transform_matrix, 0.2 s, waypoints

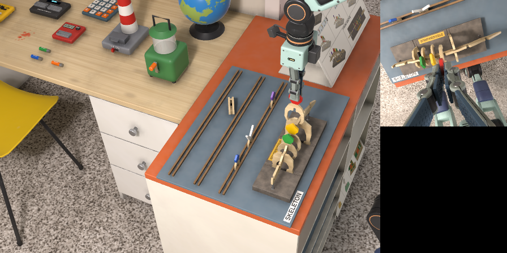R 422 -6 251, -1 0 -100, -5 -100 0, 5. Base. Camera 106 1025 1277, 37 -58 -73, -88 -46 -9
matrix: 0.999 -0.049 -0.006 0.422 -0.049 -0.999 0.000 -0.006 -0.006 0.000 -1.000 0.251; gripper: 0.005
base: 0.000 0.000 0.000

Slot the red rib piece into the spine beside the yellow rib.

matrix: 1.000 -0.020 -0.011 0.417 -0.020 -1.000 0.000 -0.006 -0.011 0.000 -1.000 0.245; gripper: 0.001
base: -0.001 0.000 0.000
